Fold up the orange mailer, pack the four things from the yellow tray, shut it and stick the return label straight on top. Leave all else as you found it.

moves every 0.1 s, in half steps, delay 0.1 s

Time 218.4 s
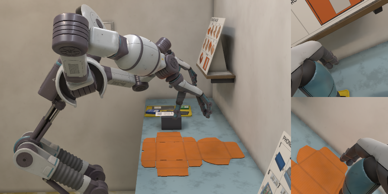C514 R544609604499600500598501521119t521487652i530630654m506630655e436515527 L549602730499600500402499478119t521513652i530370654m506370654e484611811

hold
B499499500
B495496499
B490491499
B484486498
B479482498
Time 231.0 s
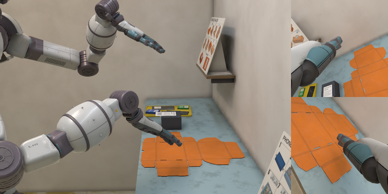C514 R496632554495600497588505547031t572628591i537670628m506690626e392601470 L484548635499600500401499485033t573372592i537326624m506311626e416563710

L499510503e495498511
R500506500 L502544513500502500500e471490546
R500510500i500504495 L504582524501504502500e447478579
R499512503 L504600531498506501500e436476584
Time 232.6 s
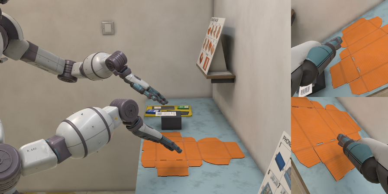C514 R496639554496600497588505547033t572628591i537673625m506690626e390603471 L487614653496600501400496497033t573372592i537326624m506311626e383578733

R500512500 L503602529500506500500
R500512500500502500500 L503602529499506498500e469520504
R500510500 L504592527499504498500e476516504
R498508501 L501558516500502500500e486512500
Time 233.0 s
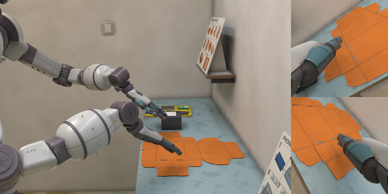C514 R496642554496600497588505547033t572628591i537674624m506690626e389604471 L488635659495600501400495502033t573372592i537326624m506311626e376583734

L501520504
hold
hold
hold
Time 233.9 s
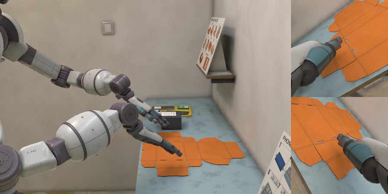C514 R496643555496600497588505546033t572628591i537674624m506690626e389604471 L488643661495600501400495503033t573372592i537326624m506311626e375585734

R501532497500498500500 L501534497
R499562496 L499562496499500498500
R498566497 L498566497
R501546497499500498500 L500546500
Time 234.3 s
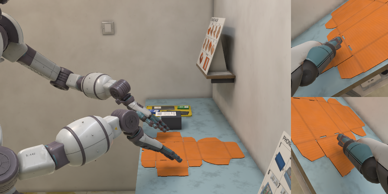C514 R496651554495600497588506547033t572628591i537674624m506690626e387606472 L488651661495600500400495503033t573372592i537326624m506311626e374588732

R502532499 L502534499
R500532500 L500530500500500500500
R500520500 L499518498
L500508500
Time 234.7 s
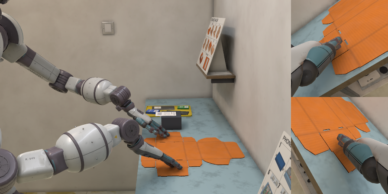C514 R496658554496600497588505547034t572628591i537674624m506690625e385608473 L488658661495600500400495503034t573372592i537326624m506310625e372591730

Ri501504495m500499500
Ri501504494m500499501
Ri500500499m500498502
R500504500 L500504500m500502502
R496504498i500503497m500498503 L494506499i500496495
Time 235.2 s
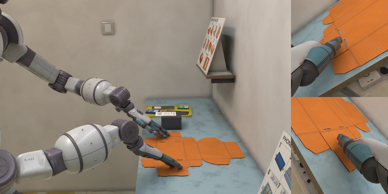C514 R496658554497600497588504547034t572628591i537674623m506691624e385608473 L488658661496600500400496503034t573372592i537326624m506309624e372592730

R472506490 L470506491m501502503
R446506481i501504495m501497503 L443506483
R429504478498498504500i501504494m501497503 L425504478i500500499m501505505
R427504477m500496504 L421504479i501497495m501505506
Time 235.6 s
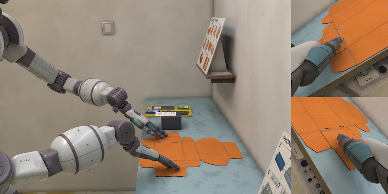C514 R491659552497600497588504547035t572628591i537676622m506692623e380608470 L483659659497600500400497503036t573372592i537324622m506307622e368592731

R427506477i500503496m500496505 L422506478501498504500i501497496m500505505
R429506478i500502497m500495506 L425508478i501497496m500504505
R429506478499498503500 L425506478i501496495m500505505
R432506478m500494507 L426506480499500506500i500499498m500506506
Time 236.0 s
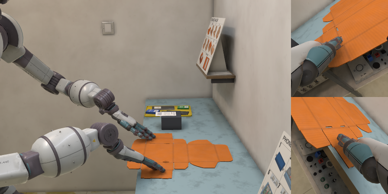C514 R476659548498600497588504548035t572628591i537676621m506692623e369605461 L467659655497600500400497502035t573372592i537325623m506309623e359594734

R454508485 L451506485m501506507
Ri500500499 L479506495i500498497
Rm500494506 Lm500506507
Ri501502497 Li500496494
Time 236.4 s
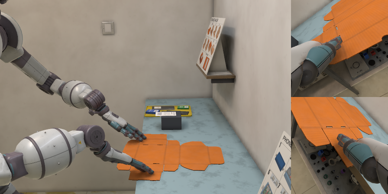C514 R467659545499600497587502549034t572628591i537675623m506691625e362601456 L457659652498600500400498502034t573372592i537326624m506309624e353594736

Rm500495506 L501504502i500496494
Ri501504495m500495506 L518490505500502507500i501496494
R499506498i501504494 L543476510500506507500i500499499m500506507
Ri501504494 L568476514502510506500e553478500
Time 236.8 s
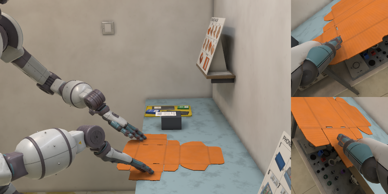C514 R467659545499600498587502549034t572628591i537674624m506690625e361601456 L458658652497600500400497503033t573372592i537325623m507312627e354594736

Ri500504494 L579484517501512504500i500499499m499500500
R500506500497500507500 L562502513499510503500i500499498m500496495
Ri500504495 L537516509500506500500m500495495
L515528504m500496496
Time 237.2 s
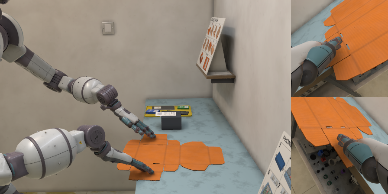C514 R467659545499600497587502549034t572628591i537675622m507690625e362601456 L472655655494600501401494510032t573372592i537325622m506314630e364591735

L507528503i500499499
R499508498 L500520500i500499499
L498514501499500503500i501496495
Rm500494506 Li501497495m500503502
